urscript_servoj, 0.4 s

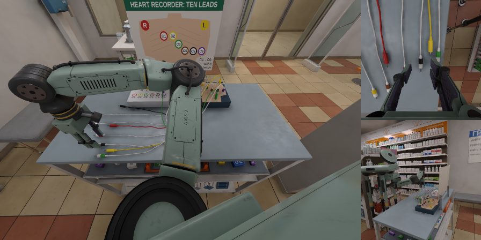R joints 33 105 -75 119 110 -96 19, 577 194 938, 0 0 -100, -94 35 -1, 44. Torso joints 618. Base. Camera 228 -27 1344, 60 -23 -76, -36 -93 0
servoj([0.5816, 1.8300, -1.3102, 2.0743, 1.9200, -1.6694, 0.3336])
rq_move(161)
set_torso([0.618])
set_base([0.000, 0.000, 0.0000])

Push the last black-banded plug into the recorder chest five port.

servoj([0.6302, 1.7940, -1.3604, 2.1399, 1.8731, -1.6238, 0.3245])
rq_move(220)
set_base([0.000, 0.000, 0.0001])
